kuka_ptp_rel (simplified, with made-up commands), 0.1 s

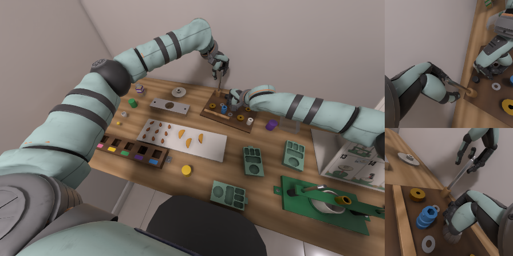R joints 85 40 -81 86 54 -43 78, 618 11 17, 11 27 -96, 89 40 21, 0, tips 18 37 68, 14 43 105, 5 37 62. L joints 90 40 -62 66 101 -69 21, 674 75 119, 0 0 -100, -75 66 0, 16, tips 13 -19 104, 13 -60 105, 5 -37 62. Torso joints 183. Base. Head 17 46. Camera 168 24 468, 51 21 -83, 29 -96 -6

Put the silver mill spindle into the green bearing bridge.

L: PTP_REL {A1 0.07, A2 -0.25, A3 -0.08, A4 -0.05, A5 -0.18, A6 0.06, A7 0.22}
L: GRIP(13.3)
L: SET_thumb({thumb_x 0.1, thumb_y -2.7, thumb_z -0.2})
L: SET_index({index_x 0.0, index_y 2.5, index_z -0.3})
